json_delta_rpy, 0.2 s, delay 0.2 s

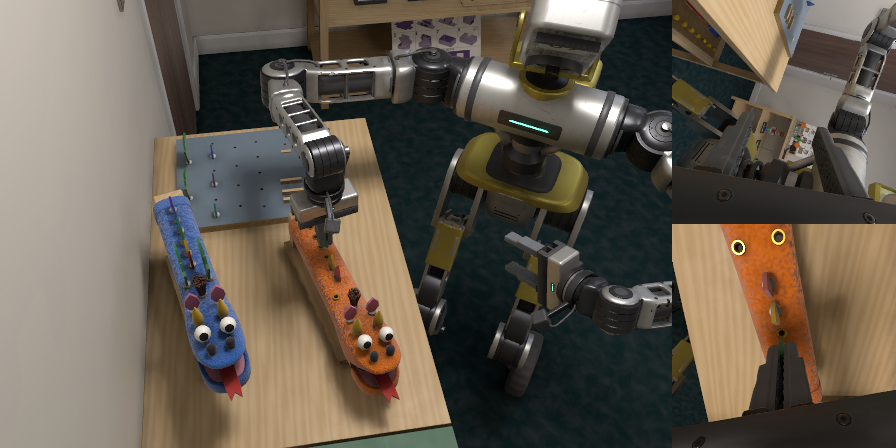R 428 -270 176, 0 0 -100, 76 -65 0, 3. L 329 57 202, -44 -84 -31, -15 -27 95, 56. Base. Camera 1109 84 1107, -59 -28 -76, -44 90 1

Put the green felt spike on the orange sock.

{"right": {"position": {"x": -0.4, "y": 0.8, "z": -14.6}, "grip": 0.00}}
